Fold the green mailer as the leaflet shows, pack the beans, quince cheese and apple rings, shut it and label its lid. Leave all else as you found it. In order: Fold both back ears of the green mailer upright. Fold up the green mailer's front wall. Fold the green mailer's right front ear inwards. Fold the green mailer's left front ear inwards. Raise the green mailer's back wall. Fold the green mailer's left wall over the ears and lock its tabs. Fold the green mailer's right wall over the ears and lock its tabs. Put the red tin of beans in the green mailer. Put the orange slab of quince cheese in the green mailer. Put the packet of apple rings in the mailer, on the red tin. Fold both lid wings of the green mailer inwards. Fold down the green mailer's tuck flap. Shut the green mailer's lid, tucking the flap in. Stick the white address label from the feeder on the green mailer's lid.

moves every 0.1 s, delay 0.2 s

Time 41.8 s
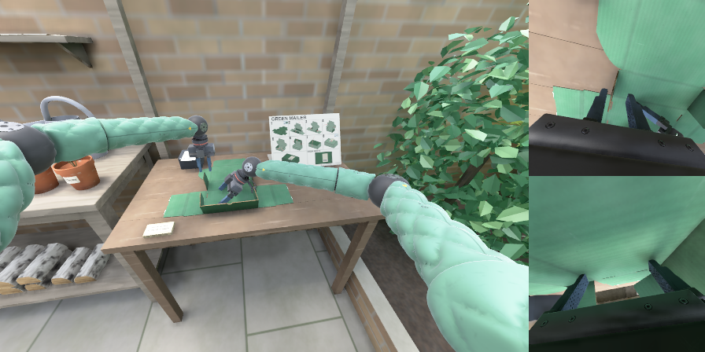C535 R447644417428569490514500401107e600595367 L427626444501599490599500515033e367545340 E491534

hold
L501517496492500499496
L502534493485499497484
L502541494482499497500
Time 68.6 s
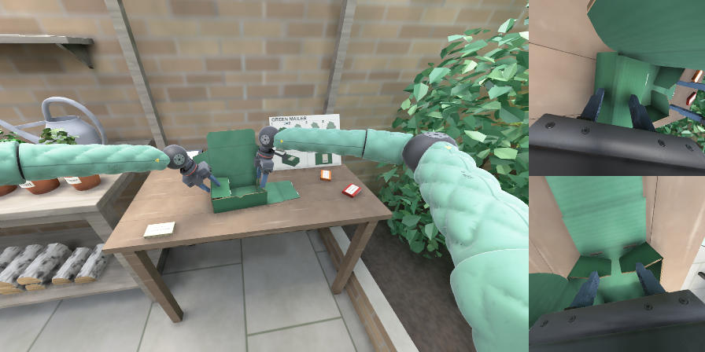C535 R495629425482598494527499404064e614561368 L444630416545585527586451513044e336544313 E491534

L500507502505498512497
L500507502504497511500
L500507502504497511496
L500507502505497511500
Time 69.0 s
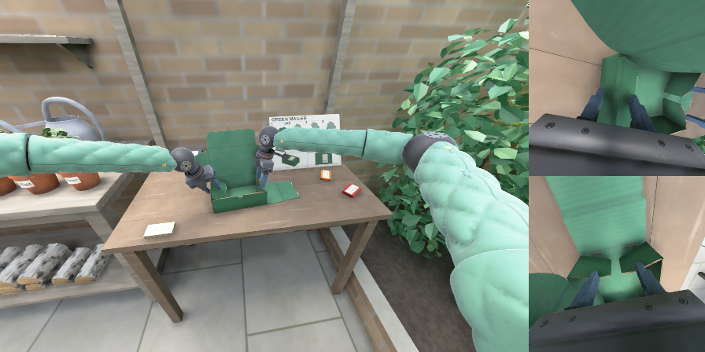C535 R494629425482598494527499404064e614561368 L443633417530589534593464513043e341537317 E491534

L500508501505497512500
L500508501504496511500
L500507502504496511496e518496516
L500508502504496511500e520496517
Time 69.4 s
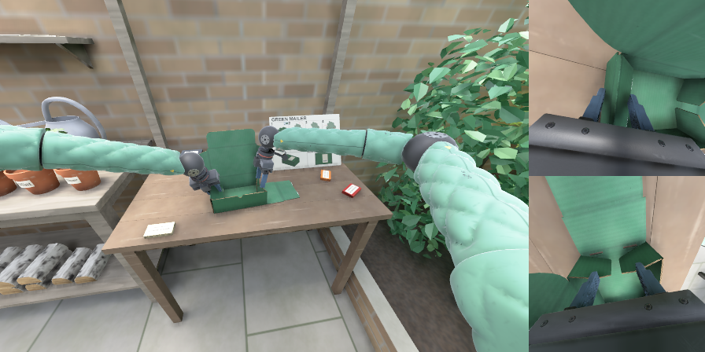C535 R494629425482598494527499404064e614561368 L443636418514590541596478515040e346533322 E491534

L500508502504496510497e522497518
L499510501503495512500e523499519
L499509501503494513496
L499507500502495509500
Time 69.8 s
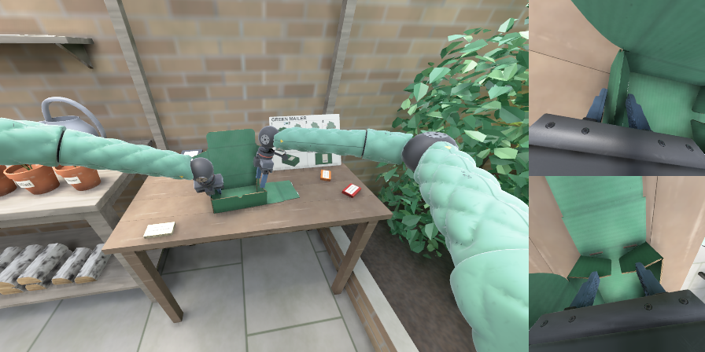C535 R494629425482598494527499404064e614561368 L443640419498589547598491520034e353531327 E491534

L499502500501498503485
L497501499e500509502
L497500499501500501490e495515500
L497500499501500501491e496512500
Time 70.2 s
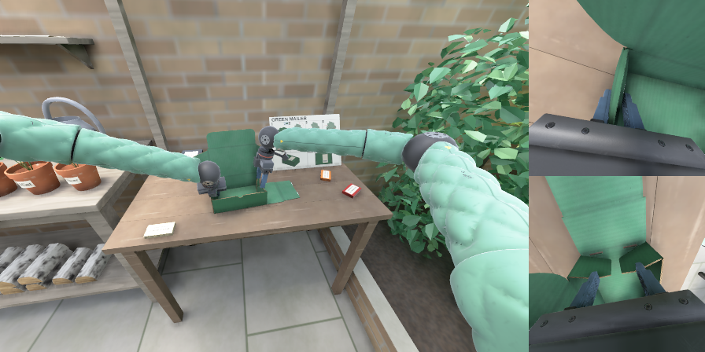C535 R494629425482598494527499404064e614561368 L441642419487587547597501525020e359530331 E491534

L499499499501501501492
L500499500501501501493
L502499500501500501495
L502499500500500501495
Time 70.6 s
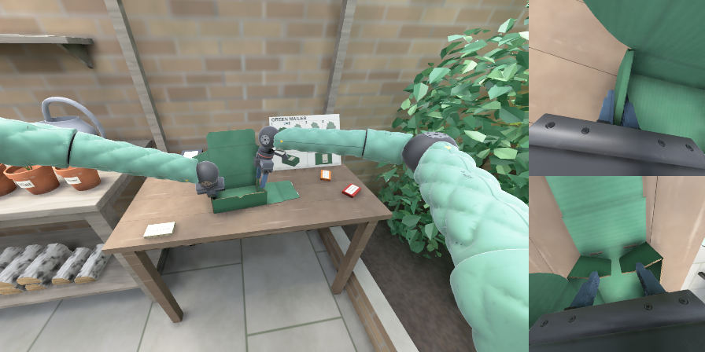C535 R494629425482598494527499404064e614561368 L440642418487587548597501525010e356532330 E491534

hold
hold
hold
hold
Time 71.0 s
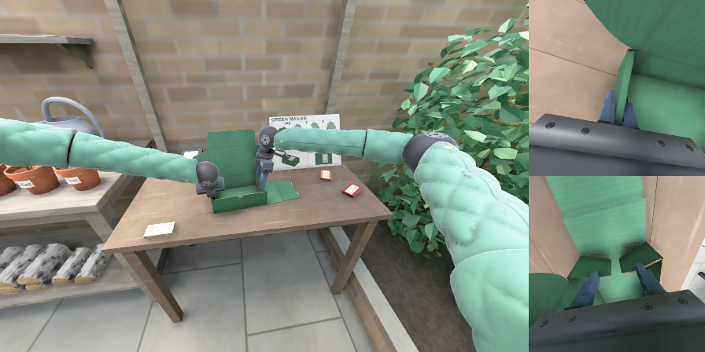C535 R494629425482598494527499404064e614561368 L440642418487587548597501525008e356532330 E491534

hold
L502503501500500500506
L501507501
L501512501
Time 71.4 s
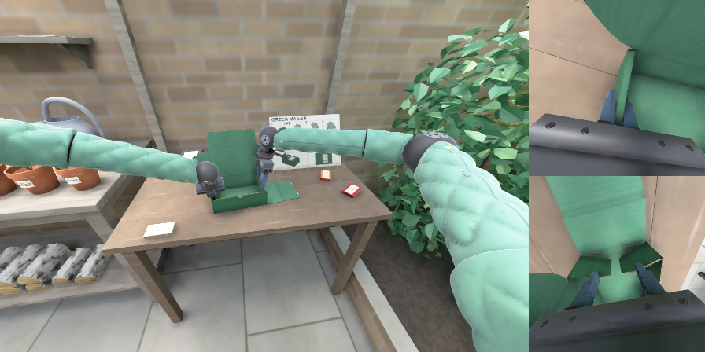C535 R494629425482598494527499404064e614561368 L440642418487587548597501525008e356532330 E491534

L501517501
L501521501500500500506
L501524501
L500525502
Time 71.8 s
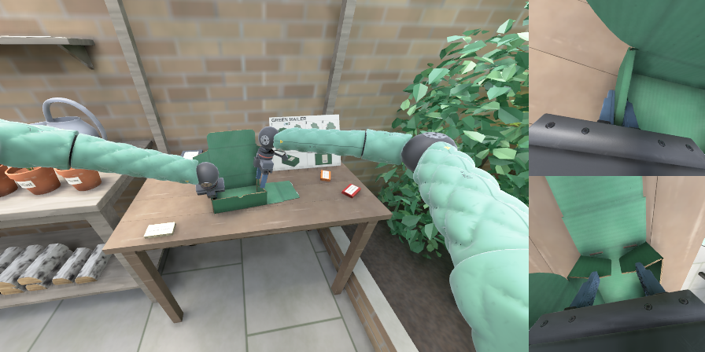C535 R494629426482598494527499404065e614561369 L440643419487587548597500525009e356533331 E491534

L500525503503500501506
L500525503
hold
hold
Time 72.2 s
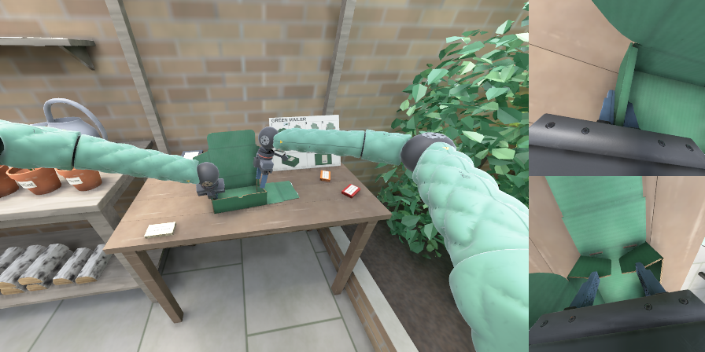C534 R494629427482598494527499404065e613562370 L440645419488589544597501525009e356535333 E491534

R500510497501497499504 L500524504505500502490
R498506497501495499500
R501500500500500500500 L501500500500500500500
hold
R503501500500502500497
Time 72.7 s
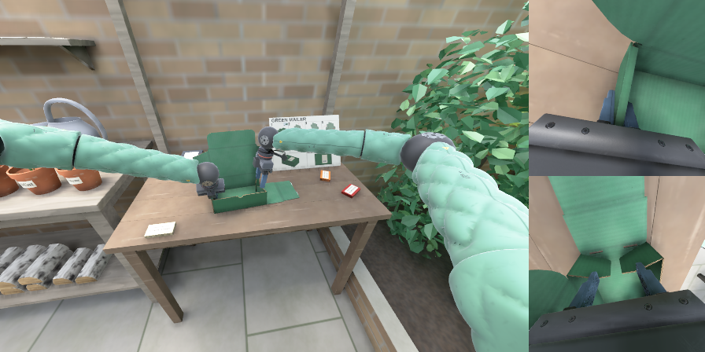C534 R494629427482598494529499404066e613562370 L440645419488589544597501525009e356535333 E491534

hold
R502501497 L500500498
hold
hold
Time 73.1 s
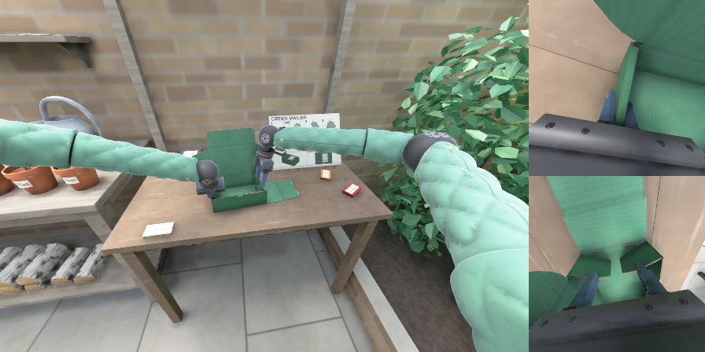C535 R494628425481598494528499404065e614561367 L440644417489590542597501525009e356533329 E491534

R502498498501498498500 L500502499502500501540
R506493499503495498474 L500504499502500501540
R514483501503489498500 L500505499502500501540
R523477505503484499485 L499505499
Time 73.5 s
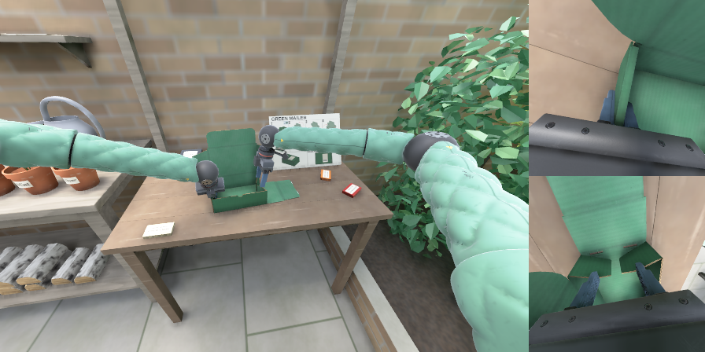C535 R495628425483598494528499404065e614560366 L440644417489590543597501525015e356533329 E491534

R530483507503475498500 L499503499505500501482
R535494508504468498492 L498501499506500501507
R536501508504464498500e511502495 L500499496497500499500
R535503508504463497492e510502495 L502497493486499498538
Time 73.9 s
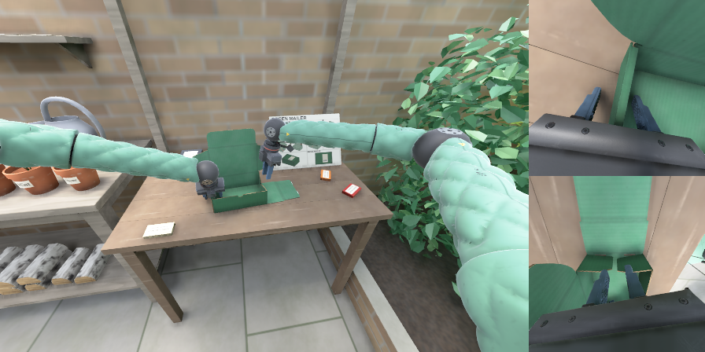C535 R503622427486599495550503413028e619557364 L440644417488589544597501525055e356533329 E491534

R535503508504463497500e509502496 L507496493480499497500
R535504507504464497495e510504495 L512499493479500496533
R535505508505464497500e510505495 L514500494481500496500
R534509508504464498495e510506495 L516501495484500497500
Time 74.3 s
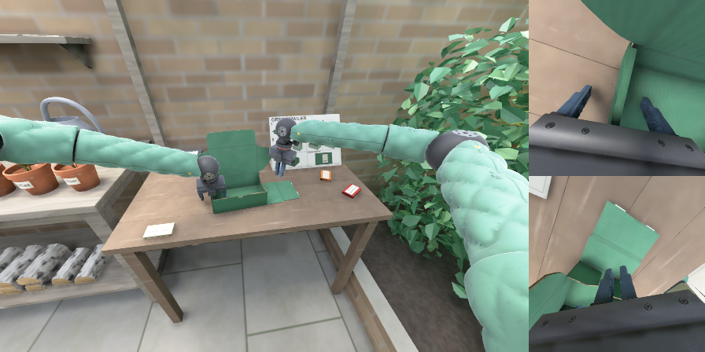C535 R518624430492600495587505451012e626557360 L441644415489595528597503526089e358532330 E491534

R534519508503466497500 L515502496488500498500
R532528508503469497500 L513503498491500498500
R525533505502476497500 L507506499
R518531503502485497500 L501507499
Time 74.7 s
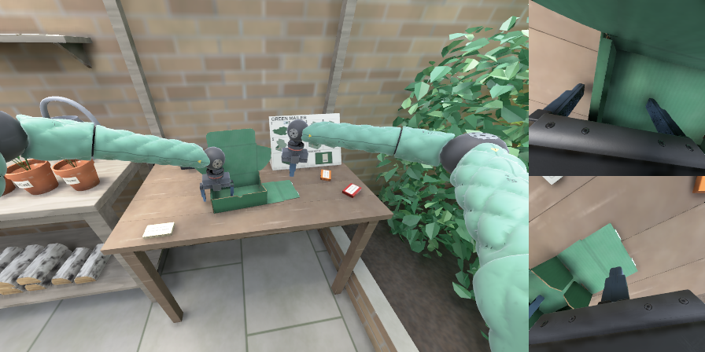C535 R533628434497600498600503500000e633558356 L447644413494600505597505525109e363535335 E491534

R508518501501493498500
L498502499
hold
R499499499
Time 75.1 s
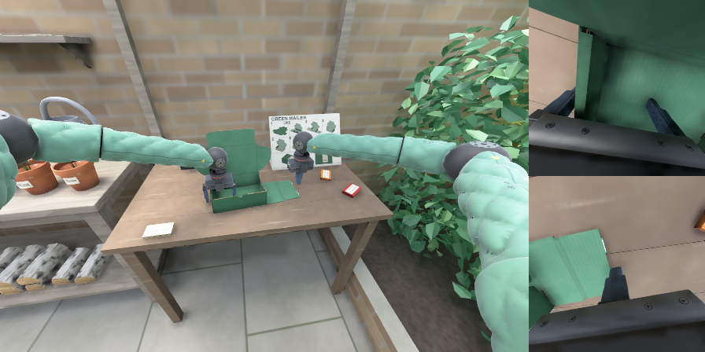C535 R541640436501600500597499525000e635562354 L449646413496600501597504525109e365537336 E491534

hold
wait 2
R498498499
hold
hold
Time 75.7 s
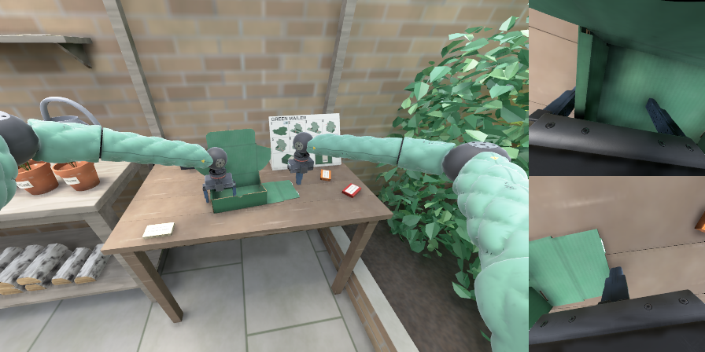C535 R541640436501600500597499525000e635563354 L449646414496600501597504524109e365538337 E491534

hold
R500509501
R500519502
R499519501
R496512499
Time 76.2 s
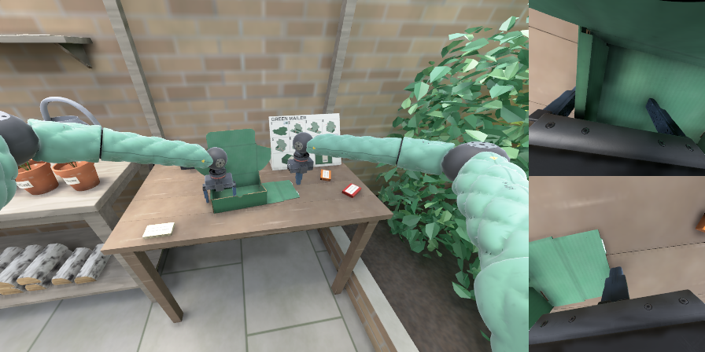C535 R541641437501600500597499525000e635563355 L449646414496600501597504524109e365538337 E491534

R493505497
R491500497
R491497497
R493494498500500501500
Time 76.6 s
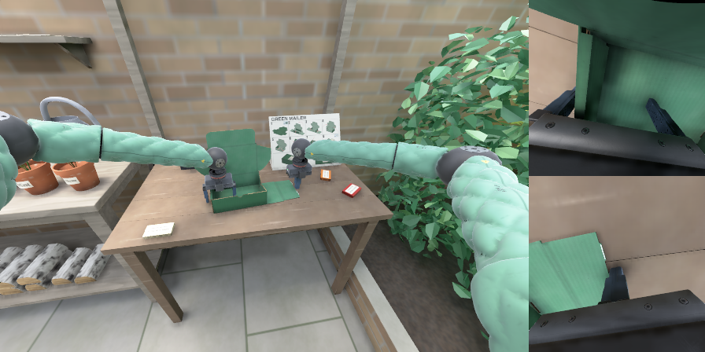C535 R540647437501600500597499525000e633566355 L449646414496600501597504524109e365538337 E491534

R493489497499500506500e496500503
R492486497498500511500
R492486497496500517500 L500502498
R490487496495499522500
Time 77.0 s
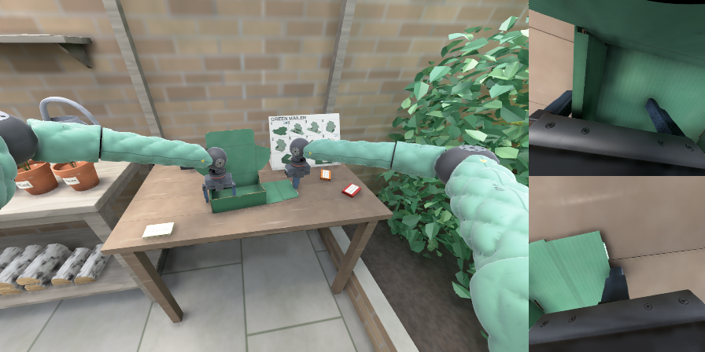C535 R538646437499600499597501525000e633565356 L449646414496600501597504524108e364538336 E491534

R487485496494499525500 L500505499
R484481495493500526500 L500508499
R478484494494500523500 L500510499
R474488493495500519500 L499512499
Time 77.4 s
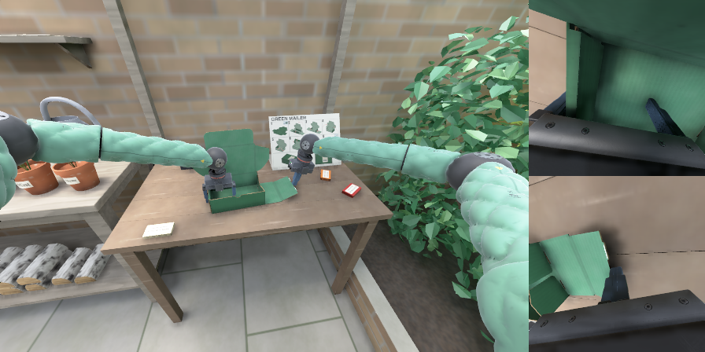C535 R535640436472596493593529524000e639569351 L449646414496600501597504524108e364538337 E491534

R474486493497500513500 L499512499
R478478494498500508510
R480474494498500507500e492500506
R481474494498500507518e492500506
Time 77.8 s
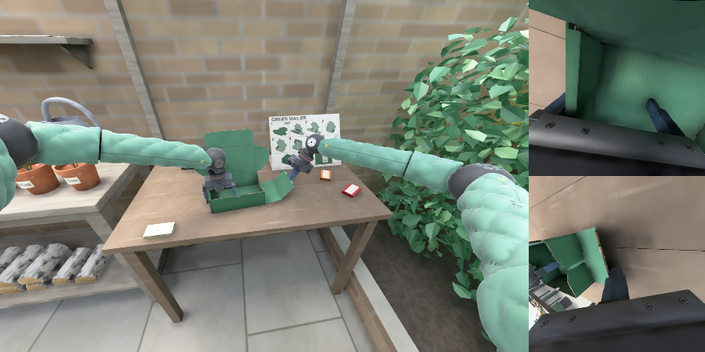C535 R526634434448584487582554521000e641576349 L449647414498600501597501524108e363539337 E491534

R478476493498500507500e492500506
R473478492498500507509
R470483492499500506500
R467488491499500506509
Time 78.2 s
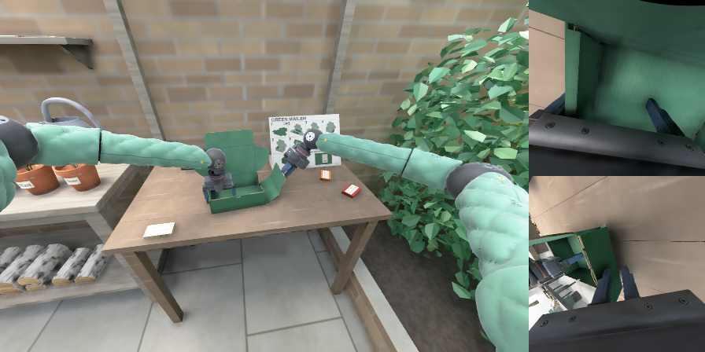C535 R518625432440578484576562519018e640575351 L449647415499600501597501524108e363540337 E491534

R467497491499500505500
R470502492499500504500
R481503495499500503500
R492501497
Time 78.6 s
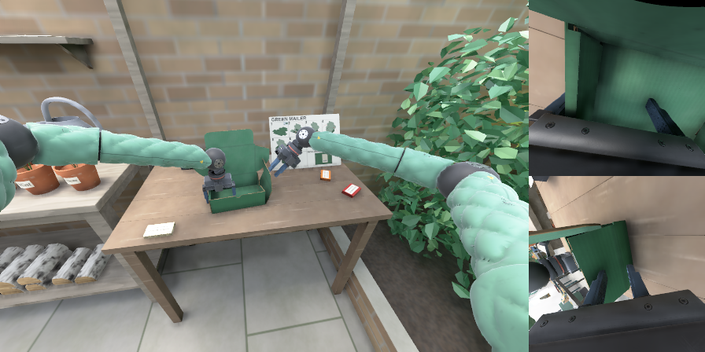C535 R506620429434573483571568518036e636577353 L449647415499600501597501524108e363540337 E491534

hold
hold
hold
R492505497500500499506
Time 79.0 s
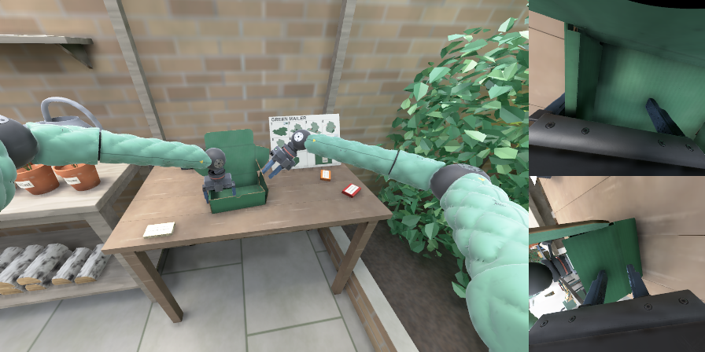C535 R501621428432571482569571518036e634579354 L449647414499600501597501524108e363539337 E491534

R484511495502500497508e485500510
R480515496506500493500
R482514499510500490500
R487512500511501490500
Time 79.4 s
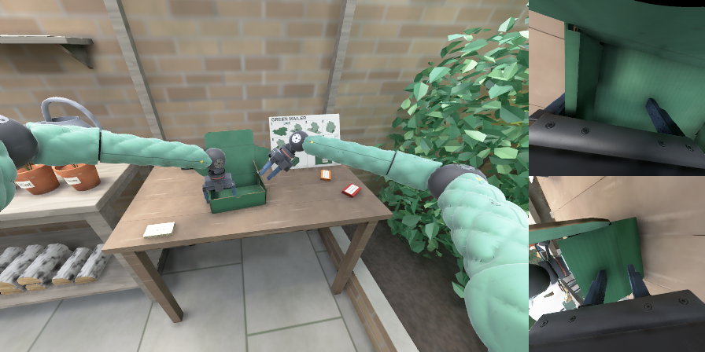C535 R498623427433572483570569518044e632579356 L449647415499600501597501524108e363539337 E491534

R493509502511501491500
R497506502510502492500
R497507502510502492500
R498507502509502493500
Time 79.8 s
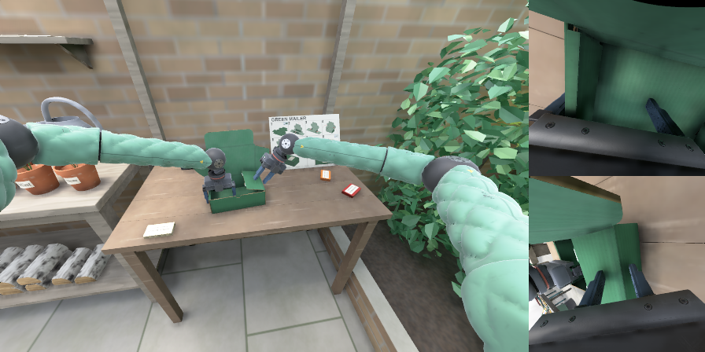C535 R493628427443582494578557527044e629574359 L449647415499600501597501524108e364540337 E491534

R498507503509502493500
R499508503510502492500
R500507502510502492497
R501507502510503492500
